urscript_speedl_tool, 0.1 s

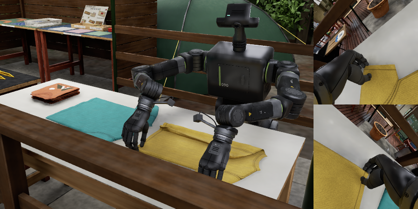R -62 585 1063, 0 100 0, -55 0 -84, 22, tips 15 30 123, 21 66 125, 4 66 125, -13 65 122, -28 67 109. L 161 585 828, 0 100 0, 55 0 84, 27, tips 14 -26 124, 21 -68 125, 4 -67 125, -12 -68 122, -28 -70 110. Base. Camera 600, 0 36 93, 100 -1 0

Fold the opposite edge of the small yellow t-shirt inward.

speedl(in_tool([0.001, -0.014, 0.001, 0.00, 0.00, 0.00]), a=5) # right
rq_move(231) # right
set_thumb([0.007, 0.122, -0.036]) # right
set_index([0.000, -0.059, -0.020]) # right
set_middle([0.000, -0.025, -0.013]) # right
set_ring([0.000, -0.022, 0.000]) # right
set_little([-0.001, -0.021, 0.000]) # right
speedl(in_tool([0.000, 0.010, -0.004, 0.00, 0.00, 0.00]), a=5) # left
rq_move(255) # left
set_thumb([0.014, -0.133, -0.055]) # left
set_index([-0.005, 0.073, -0.021]) # left
set_middle([0.000, 0.038, -0.016]) # left
set_ring([0.000, 0.000, 0.000]) # left
set_little([0.000, 0.000, 0.000]) # left
set_base([0.000, 0.000, 0.00])
